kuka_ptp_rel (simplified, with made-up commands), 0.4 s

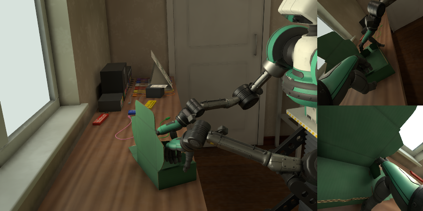R joints 33 26 -43 95 7 -60 51, 578 -92 811, 18 11 -98, 98 -3 18, 96, tips 15 -37 105, 21 130 107, 4 130 108, -13 131 104, -31 125 83. L joints 29 28 -22 95 69 -69 -44, 515 105 853, 8 -20 -98, -41 89 -22, 36, tips 15 -21 124, 21 -72 125, 4 -72 125, -12 -72 121, -28 -75 109. Torso joints 267. Base. Camera 572 1081 1371, 1 -96 -30, -100 0 -5

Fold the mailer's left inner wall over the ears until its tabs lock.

R: PTP_REL {A1 0.04, A2 0.14, A3 0.12, A4 0.52, A5 0.15, A6 -0.45, A7 -0.06}
L: PTP_REL {A1 -0.67, A2 -0.24, A3 -0.14, A4 -1.40, A5 0.14, A6 1.09, A7 -1.71}
L: GRIP(36.1)
